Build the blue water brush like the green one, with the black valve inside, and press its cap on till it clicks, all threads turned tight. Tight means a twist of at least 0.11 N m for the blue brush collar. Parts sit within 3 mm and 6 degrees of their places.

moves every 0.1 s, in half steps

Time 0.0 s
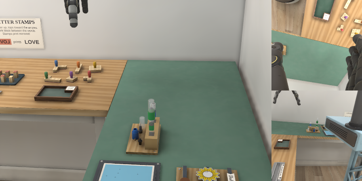C526 R441579567499600500491500600152t500408676i530590678m500590678r470590678e392449481

hold
Ri500503499r500503499
Ri500513494r500513494
Ri500520490r500520490
Ri500528483r500528483
Ri500521485r500521485
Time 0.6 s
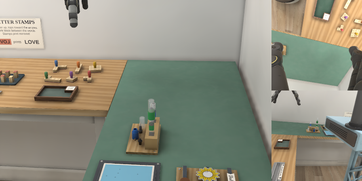C526 R441579567499600500491500600152t500407676i530616665m500590678r470616665e392449481

Ri500511491r500511491
Ri500505496r500505496
hold
Ri500507494r500507494
R505504489t500504500m500497500
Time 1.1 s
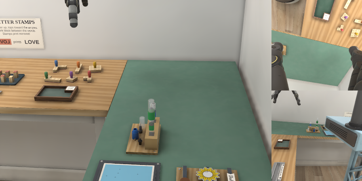C526 R441580567499600500491500600152t500408676i530623659m500590678r470623659e392449481

R516510472501502498500t500507500m500493500
R526516455500502496500t500510500m500490500
R534520445500502496500t500510499m500490499
R536522440500502496500t500510499m500490499
R537522438500504496500t500508500m500490500
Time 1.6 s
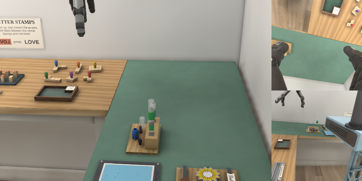C526 R449585554503600500493500600129t500422676i530625657m500574678r470625657e392448477

R534522439500504496500t500506500m500490500
R536524440500502496500t500506500m500489500
R539524439500502496500t500507500m500489500
R537524438500504496500t500508500m500489500
R536522440500504496500t500508499m500489500
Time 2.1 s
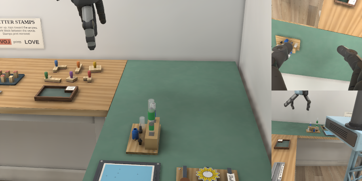C526 R459591538506600501496500600103t500431676i530625657m500558678r470625657e394447473

R534522439500502496500t500508499m500488500
R536522440500502496500t500508500m500488500
R536522440500502496500t500509500m500488500
R536524440498504495500t500509500m500489500
R537524438498504495500t500510500m500489500
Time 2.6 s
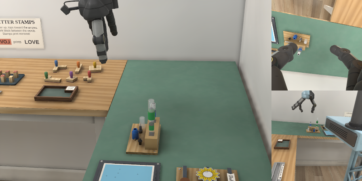C526 R469597522510599500498500600074t500443676i530625657m500541678r470625657e397448469

R534524439500502496500t500509500m500488500
R536522440501502494500t500510500m500488500
R536522440501504494500t500511500m500489500
R536522440500504496500t500512500m500495500
R535528442498502495500t500512500m500496500
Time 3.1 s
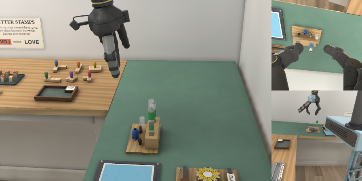C526 R479604505514599500501499600045t500458676i530625657m500526678r470625657e401449464

R536534444498502495500t500512500
R531544455500502496500t500512500
R529554463500504496500t500501500m500498500
R524564474500504496500t500507498i500498502m500486496r500498502
R520568487500502496500t500502500i500500499m500499500r500500499
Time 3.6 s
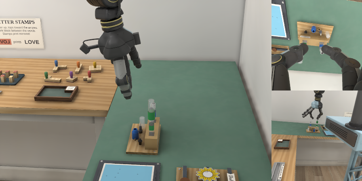C526 R487618495518598500504500600026t500469675i530624658m500518676r470624658e412454465

R516570495498502495500t500505500m500503501
R514572498498502495500t500503501
R511564501500502496500i500505496r500505496
R509552500t500502500i500505496r500505496
R504532500
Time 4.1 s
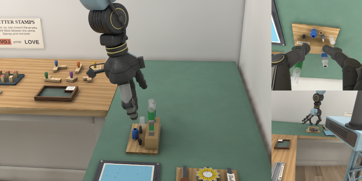C526 R490634495521598499505500600028t500473676i530623658m500524678r470623658e423464474

hold
hold
hold
R500502500
R500514496
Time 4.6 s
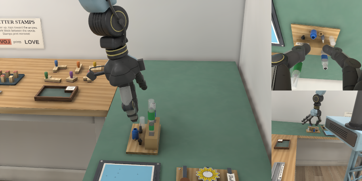C526 R490635495521598499505500600028t500473676i530625657m500524678r470625657e425465475

R499528493
R498538490
R497542492
R497542492
R499542493
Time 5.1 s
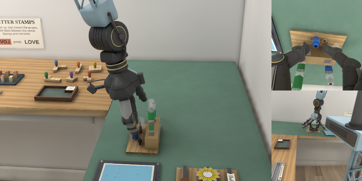C526 R490646492521598499505500600028t500473676i530625657m500524678r470625657e430471479

R500536496
R500528500
R500516500
hold
hold
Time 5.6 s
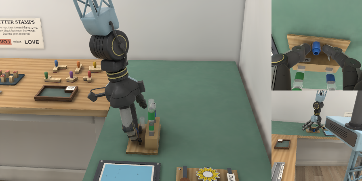C526 R490651492521598499505500600028t500473676i530625657m500524678r470625657e434475482

hold
hold
Rt500503500m500496500
Rt500505500m500495500
Rt500505500m500495500
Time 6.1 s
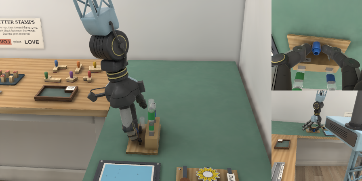C526 R490651492521598499505500600021t500476676i530625657m500521678r470625657e434475482

Rt500505500m500501500
R500500500t500505500
Rt500501500i500499500m500497499r500499500
Rt500502499i500497503m500491498r500497503
Ri500493506r500493506
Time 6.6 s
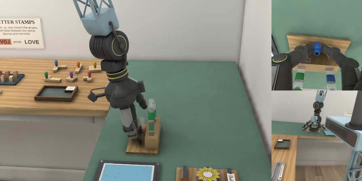C526 R490651492521598499505500600017t500479676i530624658m500519678r470624658e434475482

R495494502t500503499i500493506r500493506
R487484505i500493506r500493506
R468484511i500497502r500497502
R446496520
R447512521499500502500
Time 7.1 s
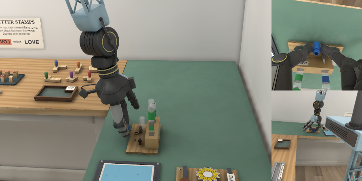C526 R481649495521598499505500600017t500478676i530614666m500518678r470614666e429472486

R471522513i500497502r500497502
R492522503i500495503r500495503
R497516501
R497508501i500496503r500496503
Ri500496503r500496503
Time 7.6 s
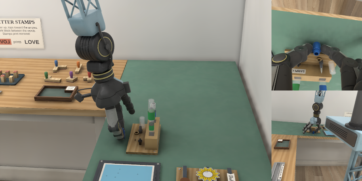C526 R479653496521598498505501600017t500479676i530609669m500518678r470609669e429475491

hold
Ri500499500r500499500
hold
Rt500502499i500501499m500497499r500501499
Rt500499500m500499500
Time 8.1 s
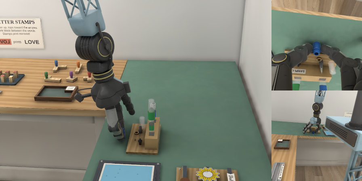C526 R479653496521598498505501600017t500478676i530607670m500518678r470607670e429475491

Ri500500501m500501500r500500501
Rt500499500
Rt500499500i500499501m500501500r500499501
Rt500498500m500502500
Rt500495500m500505500
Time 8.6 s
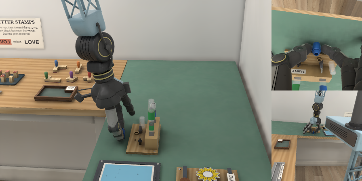C526 R479653496521598498505501600021t500476676i530606671m500521678r470606671e429475491

Rt500496500i500502498r500502498
Rt500498500i500510493m500503500r500510493
Ri500512492r500512492
R500490500i500513490r500513490
R500474500499500497500
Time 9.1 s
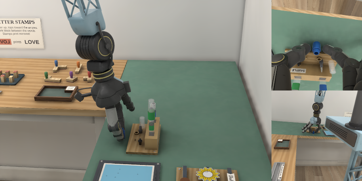C526 R479652496521598498505501600028t500473676i530618663m500524678r470618663e429475491

R510462489499502493500
R529462472499506488500i500505496r500505496
R533472469501506489500
R519488480i500505496r500505496
R505496494i500503497r500503497
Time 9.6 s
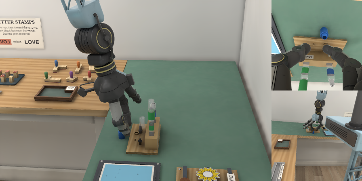C526 R484645491527596498508500600028t500473676i530623658m500524678r470623658e424470490

R502500501498500499500
Ri500502498r500502498
Ri500504496r500504496
R505498494t500504500i500503497m500496500r500503497
R517496484500502496500t500504499m500494499
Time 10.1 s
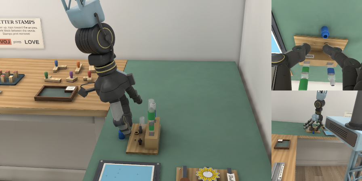C526 R486645490528596497508501600025t500475676i530621660m500523678r470621660e424470491

R525496477499504493500t500512496i500499500m500482494r500499500
R526496475499504493500t500502500i500504497m500499500r500504497
R525496477498502495500t500507498i500503497m500492497r500503497
R520496481500502496500t500497502i500505496m500507503r500505496
R515498487499502497500i500505496r500505496
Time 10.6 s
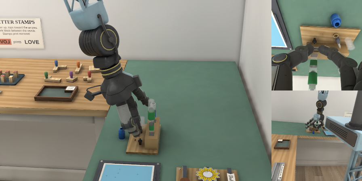C526 R492644484533594496511501599012t500481675i530620661m500515677r470620661e425471491

R512498488
R509498491
Rt500499500
Rm500501500
R500500500
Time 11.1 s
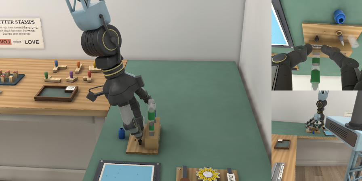C526 R493643483533594495511501599019t500478676i530625657m500520678r470625657e425471491

hold
R500510500501500498500
R502528501
R502538501
R503536499
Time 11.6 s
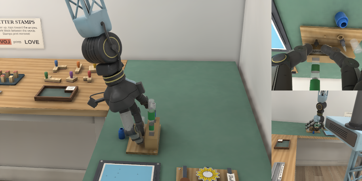C526 R494649483533594495512501599019t500478676i530625657m500520678r470625657e428475494

R501526498501500498500
R500514500
R500506500
hold
hold
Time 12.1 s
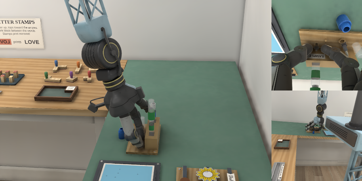C526 R494652483534594495512501599019t500478676i530625657m500520678r470625657e430479497

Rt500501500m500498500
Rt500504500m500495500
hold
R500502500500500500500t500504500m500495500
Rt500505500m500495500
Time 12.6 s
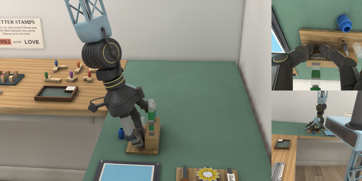C526 R494652483534594495512501599011t500481676i530625657m500515678r470625657e430479497

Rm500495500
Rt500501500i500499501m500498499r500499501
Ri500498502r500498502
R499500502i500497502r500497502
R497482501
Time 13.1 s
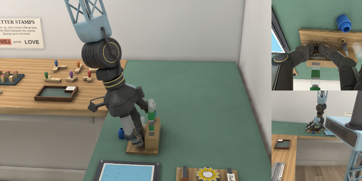C526 R494651483534594495512501599010t500481676i530622659m500514678r470622659e430478497

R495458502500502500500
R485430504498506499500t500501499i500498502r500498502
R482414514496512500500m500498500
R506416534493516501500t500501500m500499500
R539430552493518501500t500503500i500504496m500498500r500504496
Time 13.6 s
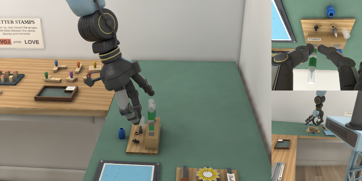C526 R493632488534594489520504598007t500482676i530620661m500512678r470620661e416466495

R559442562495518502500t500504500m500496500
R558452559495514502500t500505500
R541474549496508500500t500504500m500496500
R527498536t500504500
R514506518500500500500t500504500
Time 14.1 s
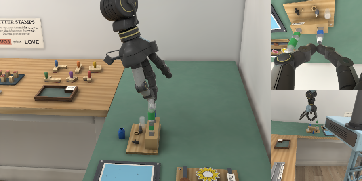C526 R504625501531593483529508595000t500487676i530624657m500508678r470624657e414467499

Rt500501499i500499501r500499501
Rt500501499i500498502m500497499r500498502
R495500502
R478502505503494499500t500501500i500497503r500497503
R459504502506486496500i500497503r500497503
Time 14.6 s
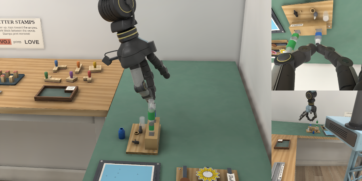C526 R502626501532593486526506596000t500487676i530622659m500508678r470622659e414467499

R455518482512478495500i500497503r500497503
R460534463517470493500
R467540453519468494500
R473538455519470494500
R478536458516472495500i500500499r500500499e548508434
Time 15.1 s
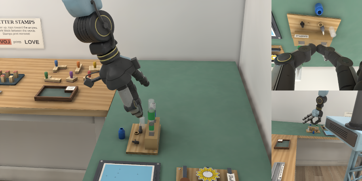C526 R493634492539592508500491600000t500487676i530620661m500508678r470620661e418464486

R481536457515472496500e547516445
R481532462514478498500i500500499r500500499e544518455
R483528467511486501500i500501500r500501500e537518465
R490518480506492501500i500500501r500500501e523512480
Ri500499501r500499501e509504491
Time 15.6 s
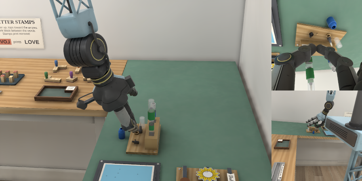C526 R489641485538590522485483597000t500487676i530620661m500508678r470620661e427468477

Ri500499500r500499500
hold
Ri500501500r500501500
Rt500493503i500501500m500508503r500501500
Rt500470509i500502499m500522506r500502499
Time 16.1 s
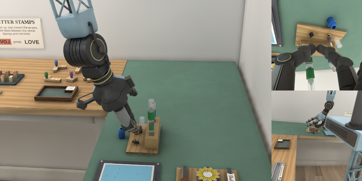C526 R489641485538590522485483597004t500484678i530621661m500512680r470621661e428468476

Rt500442507i500503497m500559506r500503497
Rt500434499i500504496m500568500r500504496
Rt500454495m500550496
Rt500471493i500505496m500532492r500505496
Rt500482494
